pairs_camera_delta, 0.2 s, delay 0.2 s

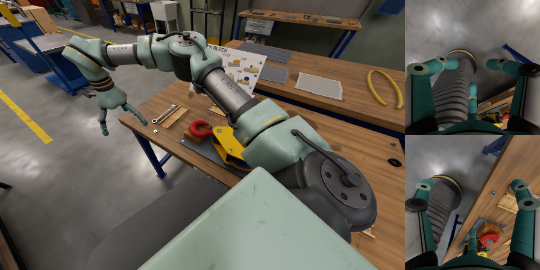R -310 -58 545, 1 64 77, 63 -60 49, 142, tips 0 -82 147, 71 41 146, -71 41 146. L -561 204 225, 0 64 77, -67 -57 47, 57, tips 0 36 138, 32 -18 138, -32 -18 138. Base. Head -37 50. Camera 1361, 0 -64 -77

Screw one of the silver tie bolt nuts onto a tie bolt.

R: position x=+9 y=-1 z=+17 rotation rx=+0.0 ry=+6.9 rz=+8.0 grip=-26 thumb thumb_x=+0 thumb_y=+16 thumb_z=+0 index index_x=-16 index_y=-9 index_z=+0 middle middle_x=+16 middle_y=-9 middle_z=+0 | L: position x=+0 y=+0 z=+0 rotation rx=-0.1 ry=+0.0 rz=+0.0 grip=-1 thumb thumb_x=+0 thumb_y=+0 thumb_z=+0 index index_x=+0 index_y=+0 index_z=+0 middle middle_x=-1 middle_y=+0 middle_z=+0 | base forward=+0 left=+0 turn_left=+0.0 | head pan=+0.1 tilt=+0.0
